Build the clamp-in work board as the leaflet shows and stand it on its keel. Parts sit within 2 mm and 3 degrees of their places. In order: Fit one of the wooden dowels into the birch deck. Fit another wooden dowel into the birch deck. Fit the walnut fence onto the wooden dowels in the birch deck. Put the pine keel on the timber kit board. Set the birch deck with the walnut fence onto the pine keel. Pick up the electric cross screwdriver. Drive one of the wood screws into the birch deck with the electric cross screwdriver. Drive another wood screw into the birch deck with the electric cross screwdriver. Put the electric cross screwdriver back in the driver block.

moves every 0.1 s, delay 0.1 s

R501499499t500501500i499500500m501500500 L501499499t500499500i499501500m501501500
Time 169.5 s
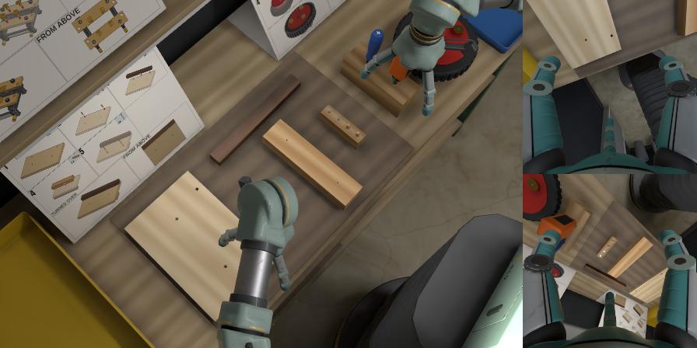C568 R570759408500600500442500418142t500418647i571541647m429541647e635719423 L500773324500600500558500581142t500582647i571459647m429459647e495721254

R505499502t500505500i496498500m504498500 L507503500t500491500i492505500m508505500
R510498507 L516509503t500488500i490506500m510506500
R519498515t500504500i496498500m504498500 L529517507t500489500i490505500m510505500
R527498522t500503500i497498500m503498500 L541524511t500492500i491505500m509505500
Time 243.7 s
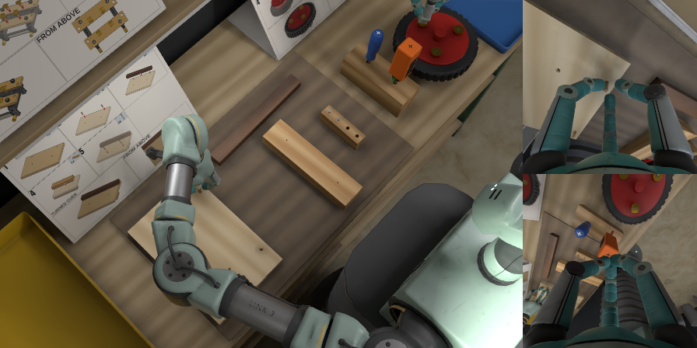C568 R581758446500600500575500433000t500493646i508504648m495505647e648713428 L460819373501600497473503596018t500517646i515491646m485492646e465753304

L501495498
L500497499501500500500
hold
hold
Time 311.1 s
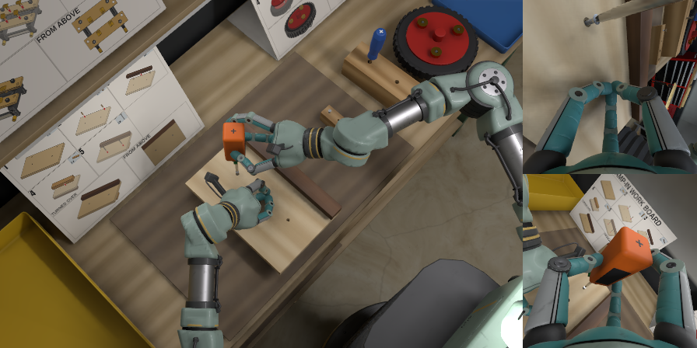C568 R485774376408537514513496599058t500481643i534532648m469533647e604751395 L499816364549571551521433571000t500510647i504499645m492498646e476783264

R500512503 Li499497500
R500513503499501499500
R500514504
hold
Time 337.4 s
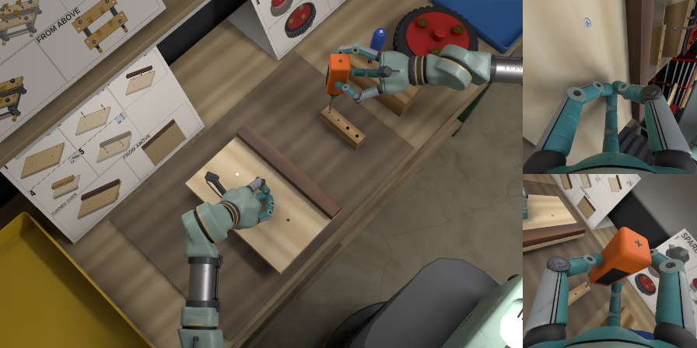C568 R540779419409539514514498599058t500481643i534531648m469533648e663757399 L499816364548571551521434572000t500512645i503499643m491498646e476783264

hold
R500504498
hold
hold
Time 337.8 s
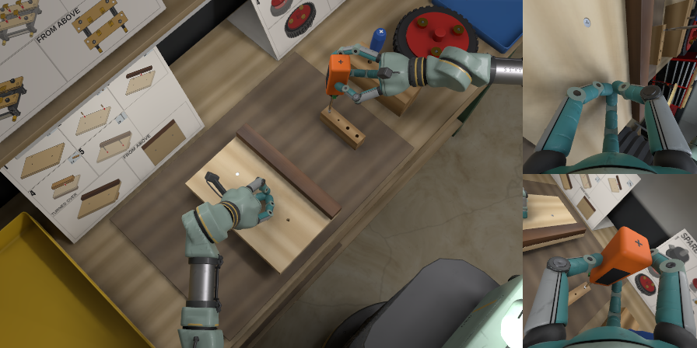C568 R540780419409538514514498599058t500481643i534531648m469533648e663758399 L499816364548571551521434572000t500512645i504499643m491498646e476783264

hold
hold
hold
hold
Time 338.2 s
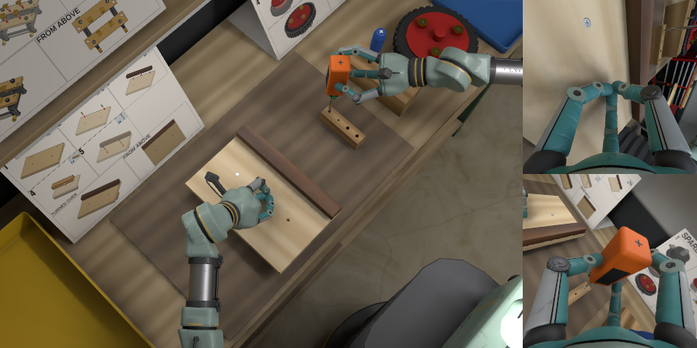C568 R540780419409538514514498599058t500481643i534531648m469533648e663758399 L499816364548571551521434572000t500512645i504499643m491498646e476783264

hold
hold
R500489499
R500477499e498487499
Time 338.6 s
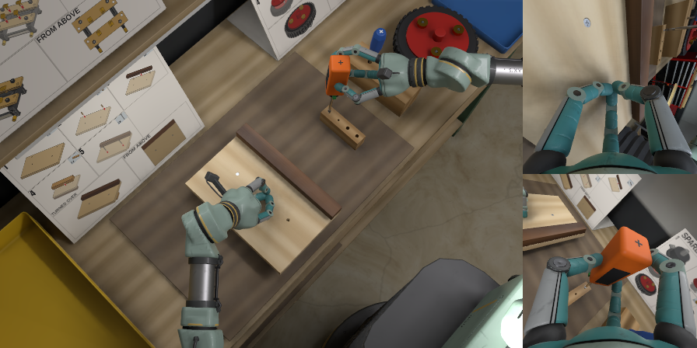C568 R540780419409538514514498599058t500481643i534531648m469533648e663758399 L499816364548571551521434572000t500512645i504499643m491498646e476783264

R500463499
R500453498501499500500
R500451496
R498453491 Lt500498500
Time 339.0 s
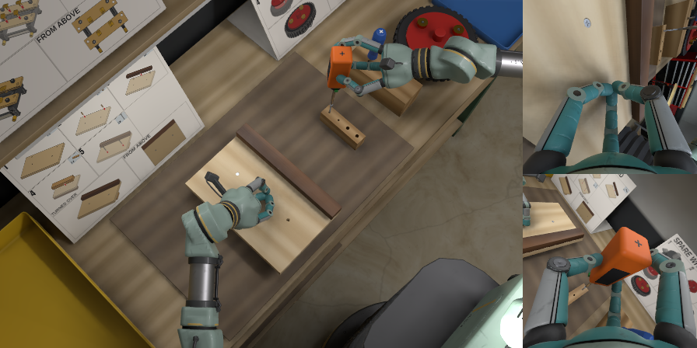C568 R540770419409539514514498599058t500481643i534531648m469533648e663754398 L499816364548571551521434572000t500512645i503499643m491498646e476783264

R493461479500497500500
R487470465500495500500
R482482453500493500500 Lt500498499
R480490446500492501500
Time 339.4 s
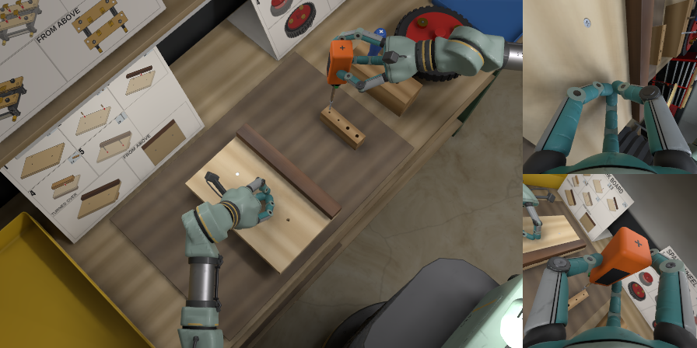C568 R537759413409539511511498599058t500481643i534531648m469533648e661749398 L499816364548571551521434572000t500511646i503499643m491498646e476783264

R479496442500492501500e481489502
R479497441500492501500e478488502
R479498440501492500500e475487502
R479498441500491500500e473489502
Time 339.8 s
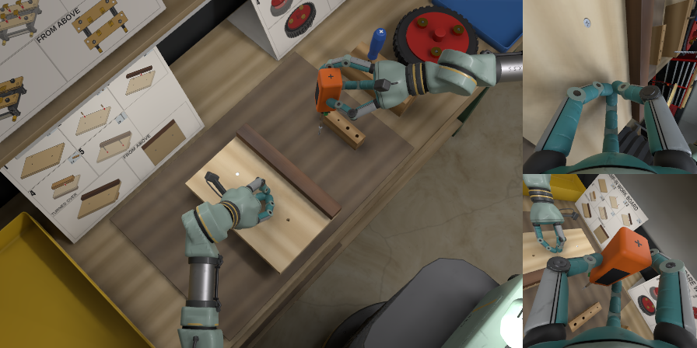C568 R531757395408538503502498600058t500481643i534531648m469533648e656745398 L499816364548571551521434572000t500511645i504499643m491498646e476783264

R478499440500491500500e470490502
R478499441500491500500e466490501 Lm503501498
R478499440500491500500e464489500
R479499441500491500500e461491499
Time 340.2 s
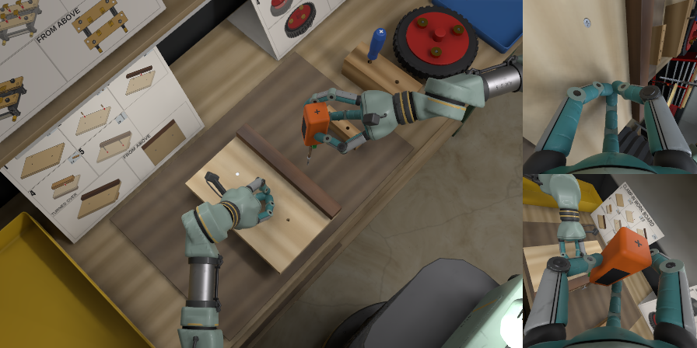C568 R524757377408539494493498600058t500481643i534531648m469533648e647741399 L499816364548571551521434572000t500511645i503499643m491498646e476783264

R479499441500492500500e458492498
R480500442500492500500e459494498
R482504449500493501500e461497497
R486510460500494500500e468503499
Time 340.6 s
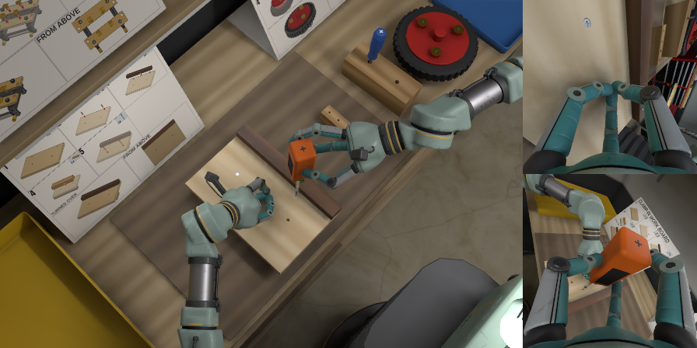C568 R517758358409539486484498599058t500481643i534531648m469533648e635738398 L499816364548571551521434572000t500511645i503499643m491498646e476783264

R491517474e477511502
R496520486e485515503
R499517494e492513503
hold
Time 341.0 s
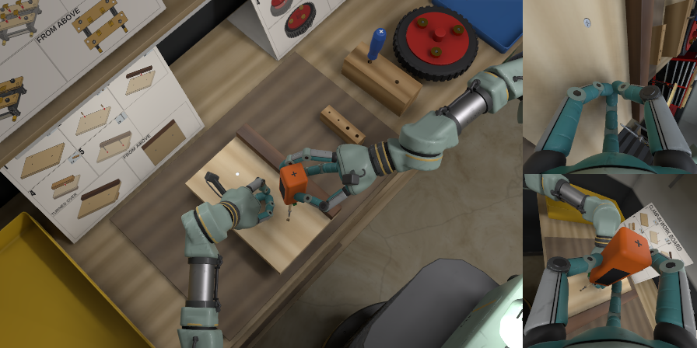C568 R514763350410539482480498598058t500481643i534531648m469533648e626740398 L499816364549571551521434572000t500511645i503499643m491498646e476783264

hold
hold
hold
hold
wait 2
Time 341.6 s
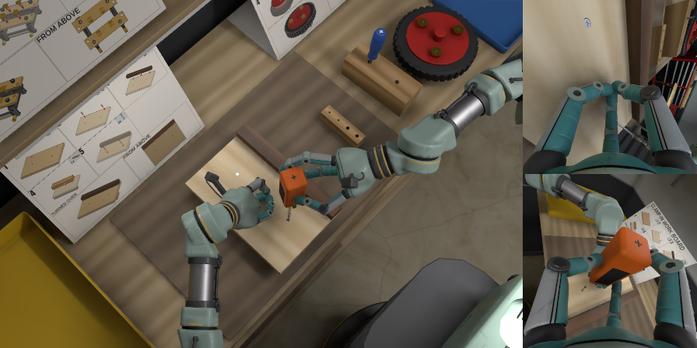C568 R514765350410539482480498598058t500481643i534531648m469533648e626742399 L499816364548571551521434572000t500511645i503499643m491498646e476783264

R502498500
Lt500499499
hold
R501499500
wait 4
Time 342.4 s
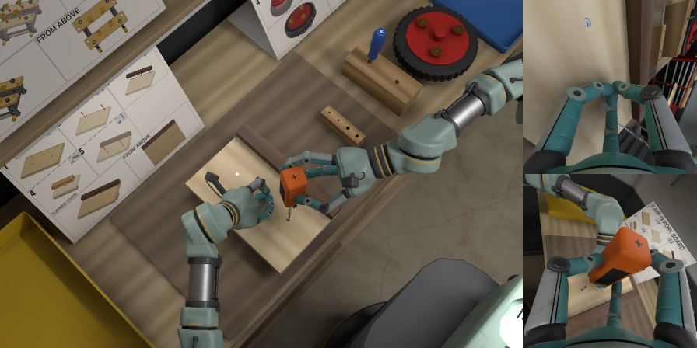C568 R514765350410539482480498598058t500481643i534531648m469533648e626742399 L499816364548571551521434572000t500512645i503499643m491499646e476783264

hold
hold
hold
hold
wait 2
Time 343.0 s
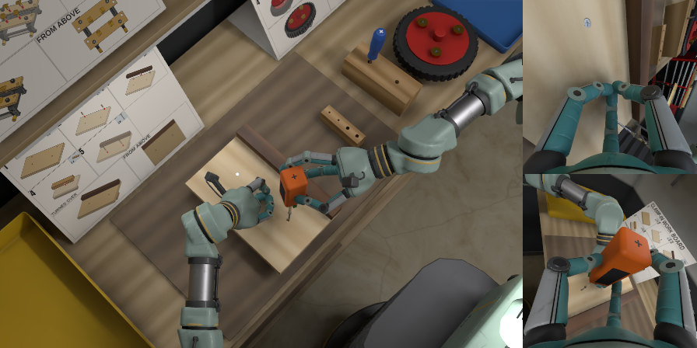C568 R514765350410539482480498598058t500481643i534531648m469533648e626742399 L499816364548571551521434572000t500512645i503499643m491499646e476783264

hold
hold
hold
hold
hold
hold
hold
hold
hold
hold
hold
hold
hold
Lt500498500
Lm503500499
Lt500498499
Lt500498499
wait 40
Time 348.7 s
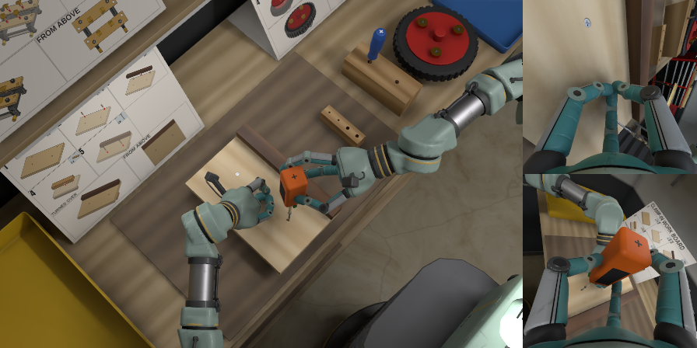C568 R514765350410539482480498598058t500481643i534531648m469533648e626742399 L499816364548571551521434572000t500512645i503499643m491498646e476783264

hold
hold
hold
hold
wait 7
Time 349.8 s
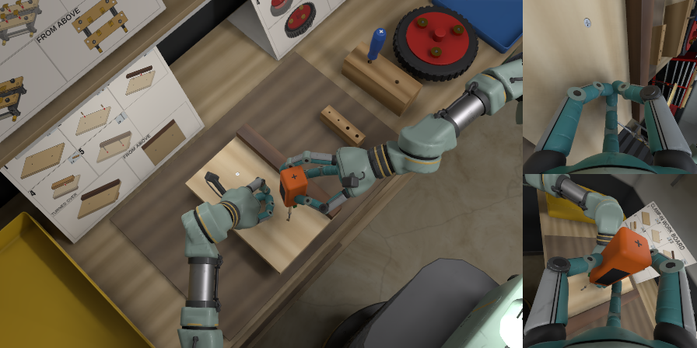C568 R514765350410539482480498598058t500481643i534531648m469533648e626742399 L499816364549571551521434572000t500512645i503499643m491498646e476783264

hold
hold
hold
hold
hold
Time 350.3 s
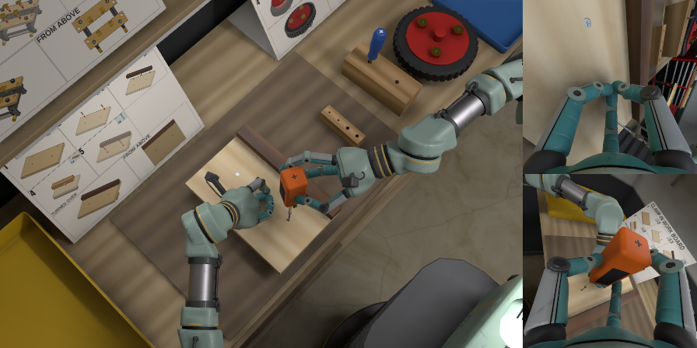C568 R514765350410539482480498598058t500481643i534531648m469533648e626742399 L499816364549571551521434572000t500512645i503499643m491498646e476783264

hold
hold
hold
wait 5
R500501500500500501500
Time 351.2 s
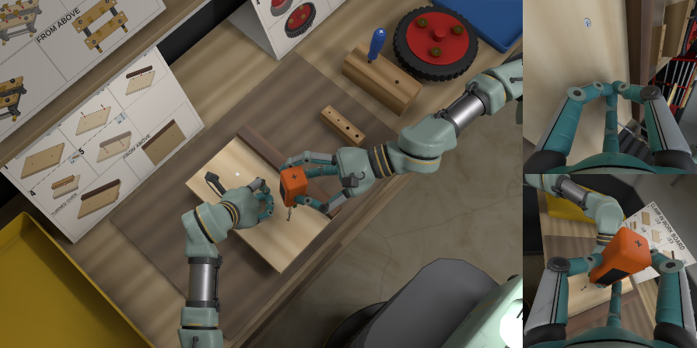C568 R514765350410539482480498598058t500481643i534531648m469533648e626742399 L499816364549571551521434572000t500512645i503499643m491498646e476783264

R500503500
R500505500
R501505500
R501505500
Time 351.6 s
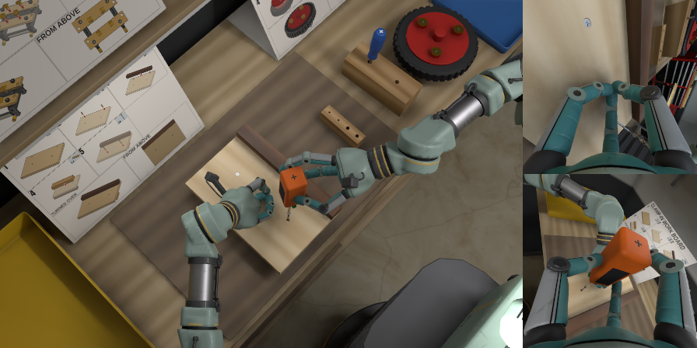C568 R514767350409538482480498598058t500481643i534531648m469533648e626744399 L499816364549571551521434572000t500512645i503499643m491498646e476783264

R501505500
R501506500
R501506499
R501506499
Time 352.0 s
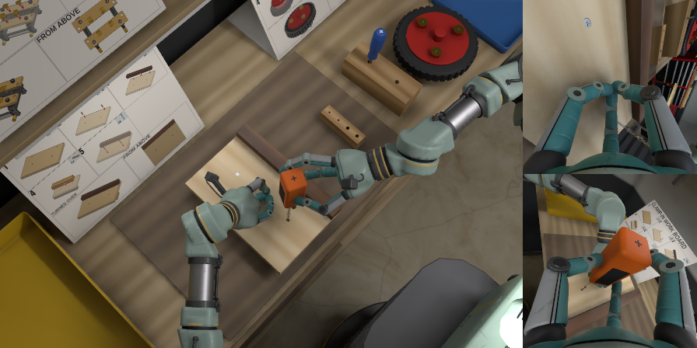C568 R514768350409538482480498598058t500481643i534531648m469533648e626745400 L499816364548571551521434572000t500512645i503499643m491498646e476783264

R500506499
R500505499
R501506499
R501506499
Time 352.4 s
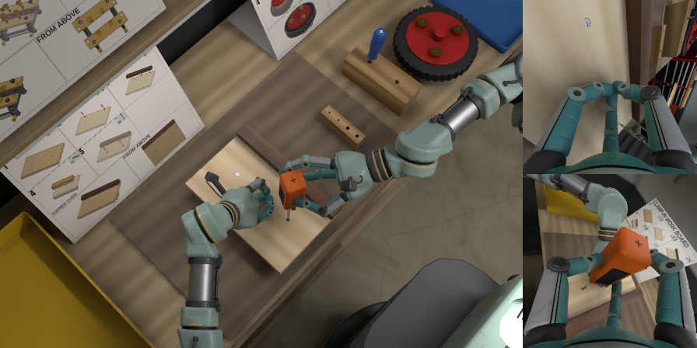C568 R514771350409538482480498598058t500481643i534531648m469533648e626747400 L499816364548571551521434572000t500512645i503499643m491498646e476783264

R501505499
hold
hold
hold
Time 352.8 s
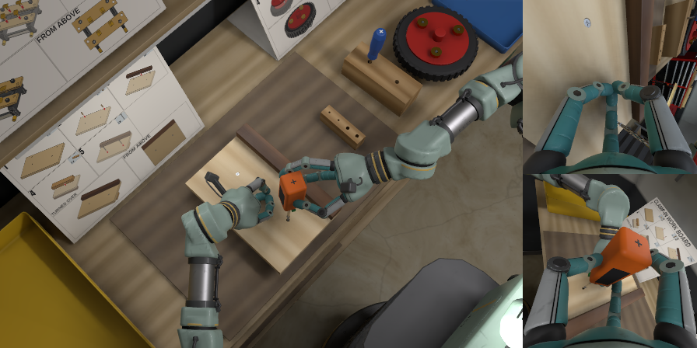C568 R514772350409538482480498598058t500481643i534531648m469533648e625749400 L499816364548571551521434572000t500512645i503499643m491498646e476783264

hold
R500501500
R500504500 Lm504501499
R500507500
R501509499
R500511499
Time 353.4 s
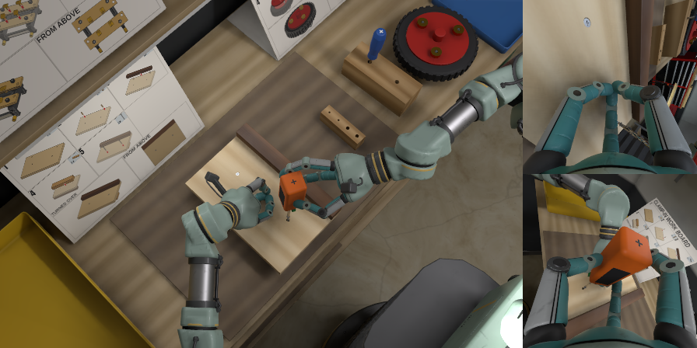C568 R514773350409537482480497598058t500481643i534531648m469533647e625749401 L499816364548571551522434572000t500512645i504499643m491499646e476783264

R500511500
R499511501
R499511501499501498500
hold
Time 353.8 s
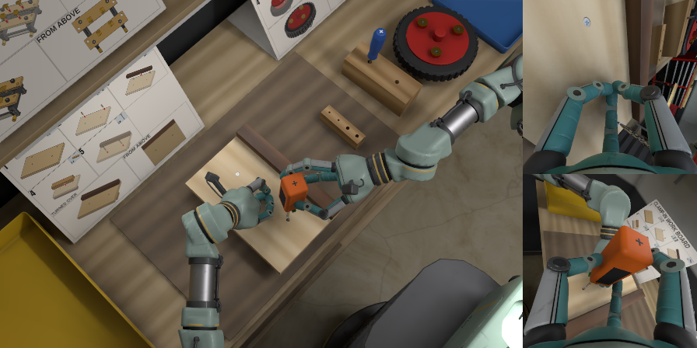C568 R515773350409537482479497598058t500481643i535530648m471533647e625751401 L499816364548571551522434572000t500512646i504499643m491499646e476783264

hold
hold
hold
R499510501
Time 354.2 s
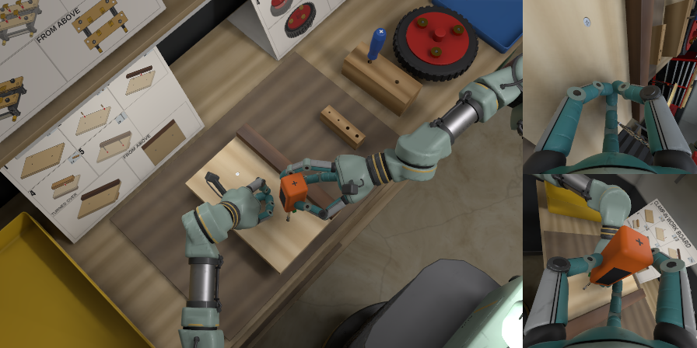C568 R515773350409537482479498598058t500481643i535530648m471533647e625751401 L499816364548571551522434572000t500512646i504500643m491499646e476783264

R499511502
R498512502499501498500
hold
R498512502
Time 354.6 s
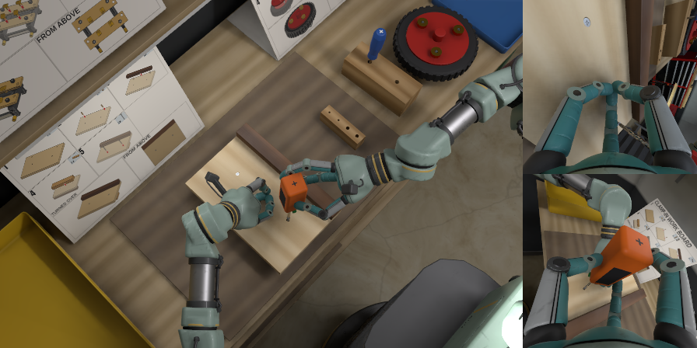C568 R514774350409537481479498598058t500481643i535531648m471533647e625751401 L499816364548571551522434572000t500512646i504499643m491499646e476783264

hold
hold
hold
hold
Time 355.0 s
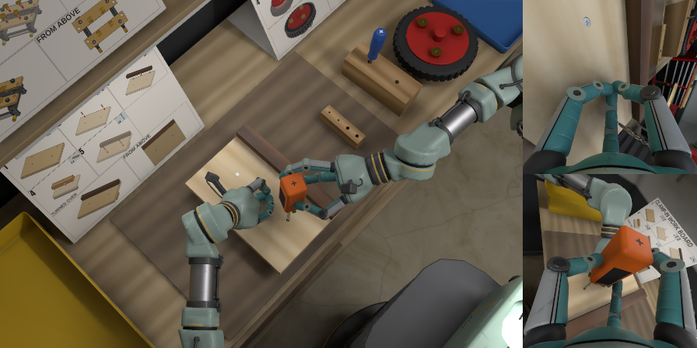C568 R514774350409537481479498598058t500481643i535531648m471533647e625751401 L499816364548571551522434572000t500512646i504500643m491499646e476783264

hold
hold
R499510501
hold
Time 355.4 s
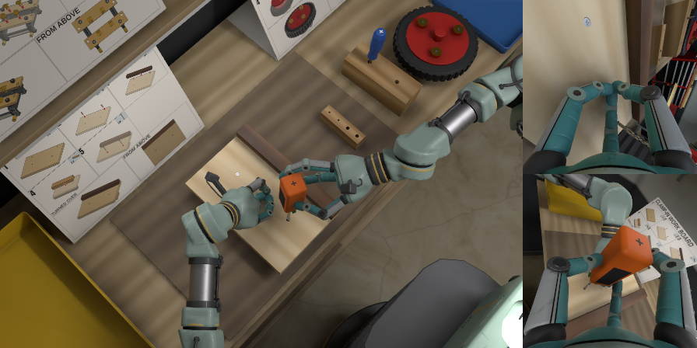C568 R514774350409537481479499598058t500481643i535531648m471533647e625752401 L499816364548571551522434572000t500512646i504499643m491499646e476783264

hold
R499510501
R499511501
R499512501
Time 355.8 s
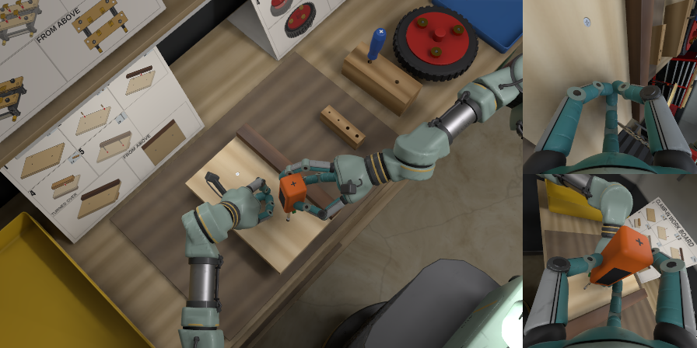C568 R514775350409537481479499598058t500481643i535531648m471533647e625752401 L499816364548571551522434572000t500512646i504499643m491499646e476783264

R499512501
R499513502
hold
hold
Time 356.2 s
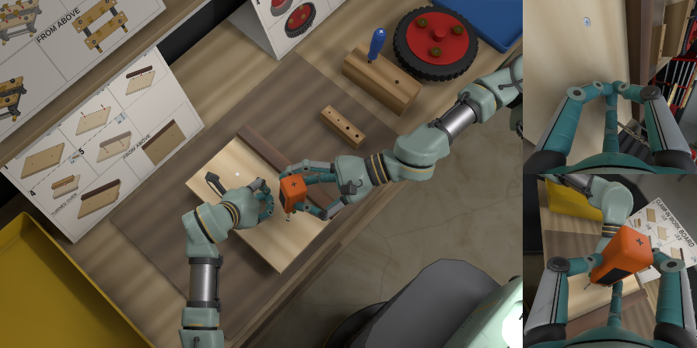C568 R514775350409537481479498598058t500481642i536531648m471534647e625752401 L499816364548571551522434572000t500512646i504499643m491499646e476783264

hold
hold
hold
hold
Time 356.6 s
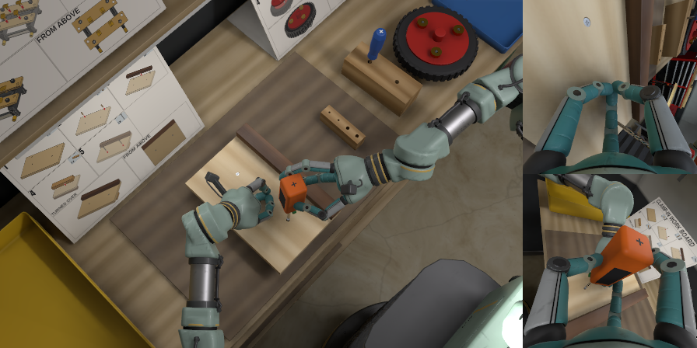C568 R514775350409537481479499598058t500481642i536531648m471534647e625753401 L499816364548571551522434572000t500512646i504500643m491499646e476783264

hold
hold
R498511501
R498511501
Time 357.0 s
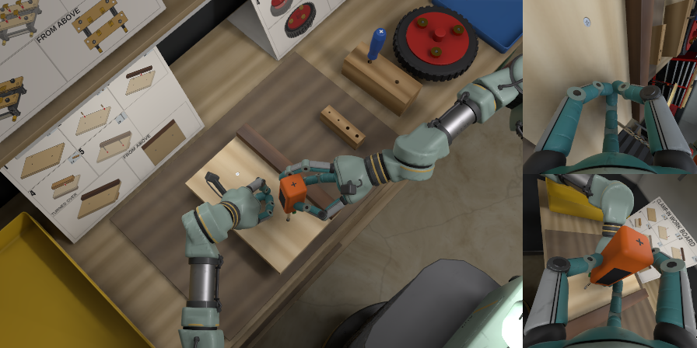C568 R514776350409537481479499598058t500481642i536531648m471534647e625753401 L499816364548571551522434572000t500512646i504499643m491499646e476783264

R498512501500502498500
R498512502
Lm504500498
R499512502
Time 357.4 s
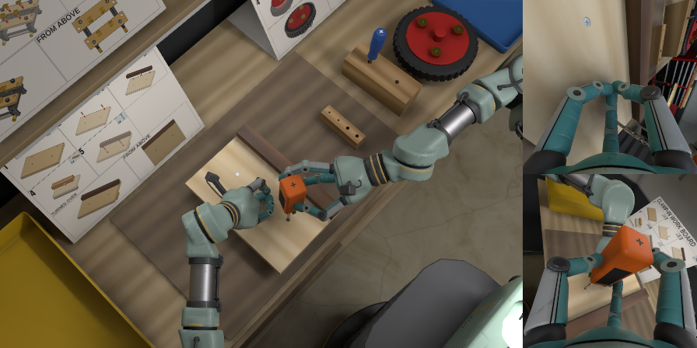C568 R514776350409538481479499598058t500481642i536531648m471534647e625753401 L499816364548571551522434572000t500512646i504499643m491499646e476783264

R499512502
hold
hold
hold
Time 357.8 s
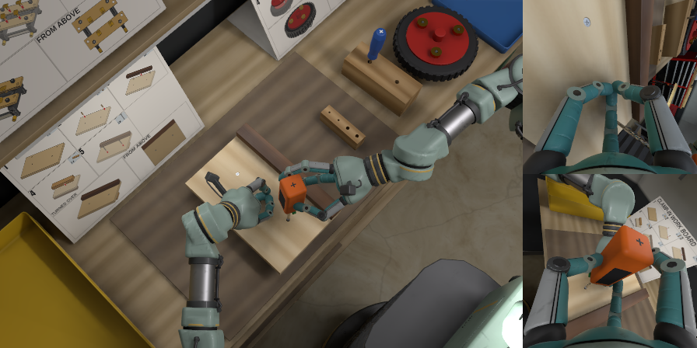C568 R514776350409538480478499598058t500481642i536531648m471534647e625753401 L499816364548571551522434572000t500512646i504499643m492498646e476783264

R498512502
hold
R498512502
R499512502499502498500
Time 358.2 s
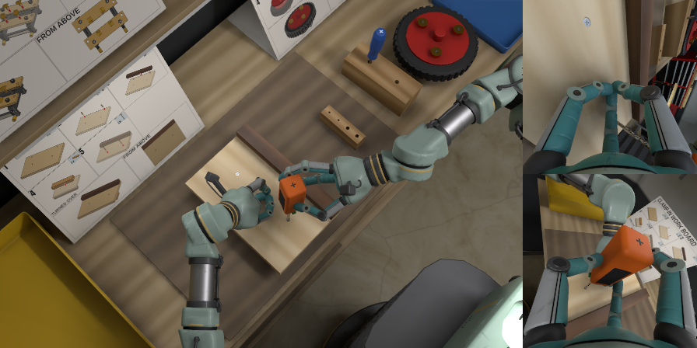C568 R514776350409538480478499598058t500481642i536531648m471534647e625753401 L499816364548571551522434572000t500512646i504499643m492498646e476783264

R499512502
hold
R498513502
hold
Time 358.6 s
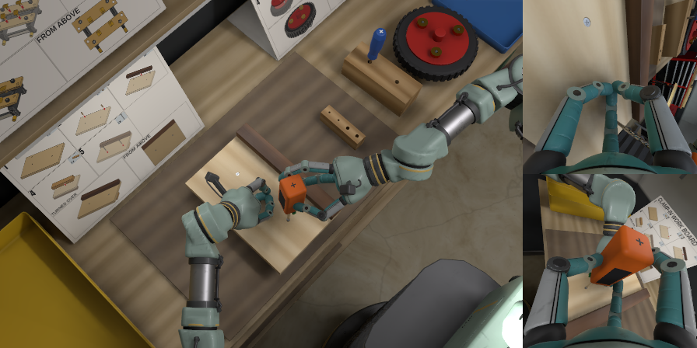C568 R514777350410538480478500598058t500481642i536530648m471534647e625753401 L499816364548571551522434572000t500512646i504499643m492498646e476783264

hold
hold
R499512502
hold
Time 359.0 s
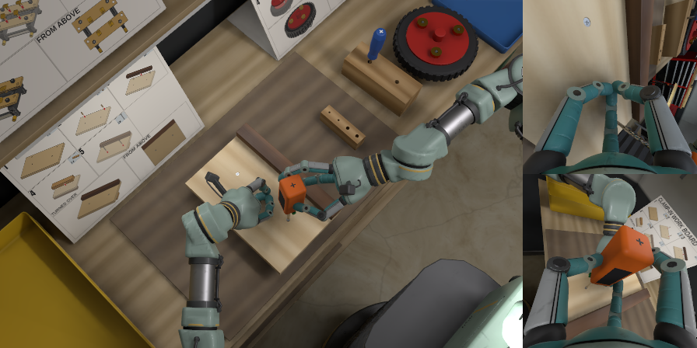C568 R514777350410538480478500598058t500481642i536531648m471534647e625754401 L499816364548571551522434572000t500512646i504499643m492498646e476783264

R499512502
R499513502
hold
hold
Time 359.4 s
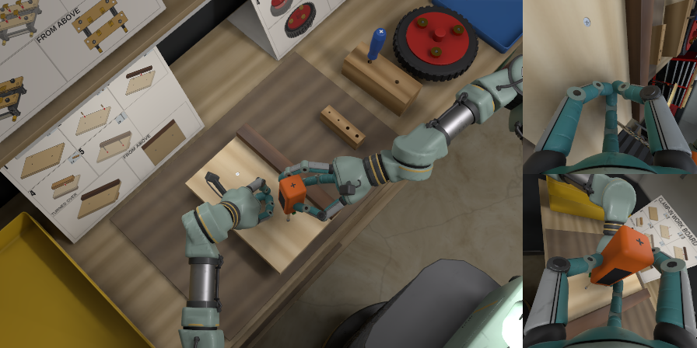C568 R514777350410538480478500598058t500481642i536531648m471534647e625754401 L499816364548571551522434572000t500512646i504499643m492498646e476783264

hold
Lt500497499
R498513502
hold
